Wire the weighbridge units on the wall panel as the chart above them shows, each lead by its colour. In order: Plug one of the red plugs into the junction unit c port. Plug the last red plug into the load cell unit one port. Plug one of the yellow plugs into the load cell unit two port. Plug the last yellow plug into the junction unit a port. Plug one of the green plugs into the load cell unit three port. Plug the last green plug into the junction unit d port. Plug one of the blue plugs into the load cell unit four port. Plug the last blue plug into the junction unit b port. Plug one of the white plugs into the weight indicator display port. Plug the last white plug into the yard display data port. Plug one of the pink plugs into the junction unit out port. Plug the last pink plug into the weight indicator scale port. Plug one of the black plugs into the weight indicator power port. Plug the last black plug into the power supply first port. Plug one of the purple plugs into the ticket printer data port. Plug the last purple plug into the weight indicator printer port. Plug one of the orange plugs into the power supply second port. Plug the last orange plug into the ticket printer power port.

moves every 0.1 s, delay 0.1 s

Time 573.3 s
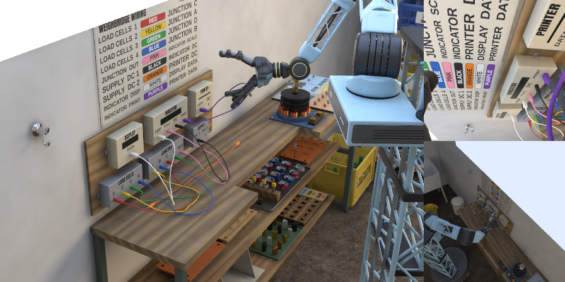C527 R517718807402514511515599505144t500415676i530624657m500583678r470624657e644610800

R505498497m500499501r500504494
R505499497500500498500r500505493
R506499496500500498500r500507491
R505498496r500509489
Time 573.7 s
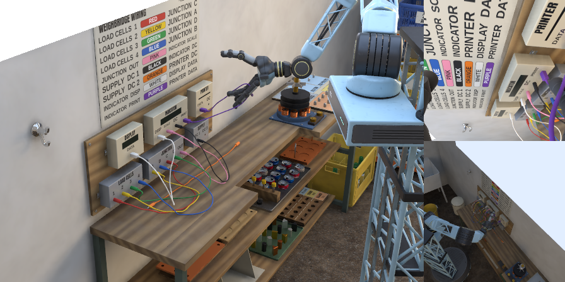C527 R519717806402516511517598506144t500415676i530624657m500582678r470623658e645607799

R505498496501499498500r500510488
R505498497501499497500r500510487
R506498496r500510487
R507498496501500497500r500510487
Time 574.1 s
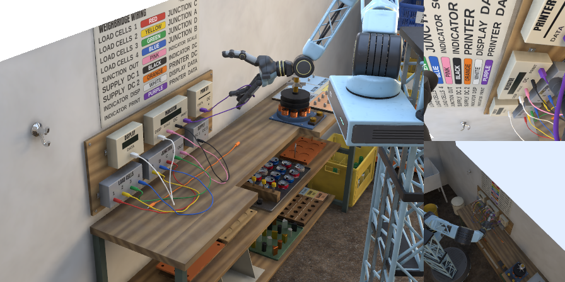C527 R521717804402517511518598507144t500415676i530624657m500582679r470627655e646605798

R507498496r500510487
R507498496500500497500r500509487
R507498496500499496500m500500499r500509488e492483493
R500500500500500500500r500508488e500500500
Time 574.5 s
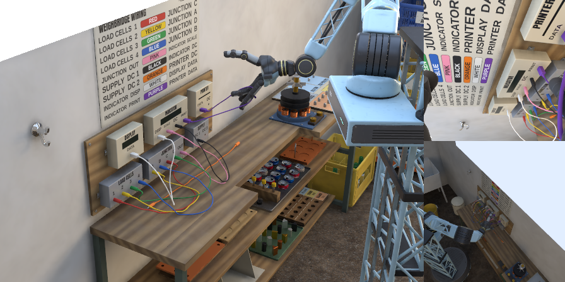C527 R523716803402518512519598507144t500415676i530624657m500583678r470630652e646604797

R498500501r500508488
Rr500507489
Rr500506491
Rr500505492
